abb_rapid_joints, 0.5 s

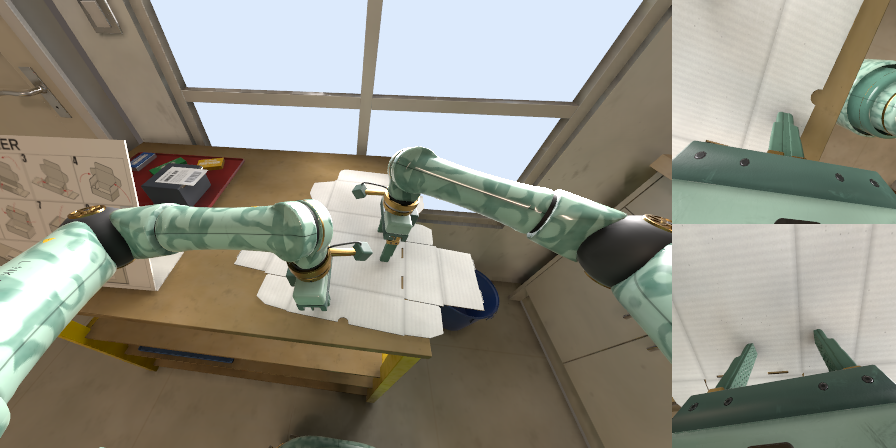R joints 91 21 -84 83 113 -103 1, 562 -67 816, 0 9 -100, 100 4 0, 80. L joints 83 29 -82 122 108 -109 37, 399 56 816, 0 -13 -99, -100 -3 1, 0. Torso joints 217. Base. Camera 199 10 1251, 68 8 -73, 11 -99 0
T_ROB_R: MoveAbsJ [90.6,20.8,-83.7,82.8,112.7,-103.1,0.9], vmax, fine, tool0;
T_ROB_R: g_MoveTo 80.3;
T_ROB_L: MoveAbsJ [82.7,29.4,-82.4,121.9,108.0,-108.8,37.2], vmax, fine, tool0;
T_ROB_L: g_MoveTo 0.0;
Set_torso [217.2];
Set_base [0.0,0.0,0.0];

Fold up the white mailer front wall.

T_ROB_R: MoveAbsJ [85.4,27.0,-78.0,87.2,109.2,-93.1,-1.3], vmax, fine, tool0;
T_ROB_L: MoveAbsJ [88.3,14.2,-87.2,117.5,114.3,-112.9,46.9], vmax, fine, tool0;
Set_base [0.0,-0.2,0.0];
